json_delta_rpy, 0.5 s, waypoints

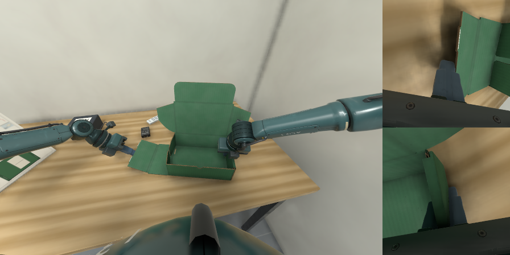R 480 -128 23, 38 0 -93, -2 -100 -1, 9. L 452 283 22, 18 -60 -78, -16 -80 57, 0. Base. Head 4 40. Camera 110 7 474, 76 5 -64, 7 -100 0

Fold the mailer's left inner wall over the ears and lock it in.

{"right": {"position": {"x": 1.3, "y": -2.8, "z": -20.5}, "rotation": {"roll": 0.0, "pitch": 0.8, "yaw": -0.2}, "grip": 0.07}, "left": {"position": {"x": 3.3, "y": -53.4, "z": 22.4}, "rotation": {"roll": 0.0, "pitch": 0.2, "yaw": 0.0}, "grip": 0.26}, "base": {"forward": 0.0, "left": 0.2, "turn_left": 0.0}}
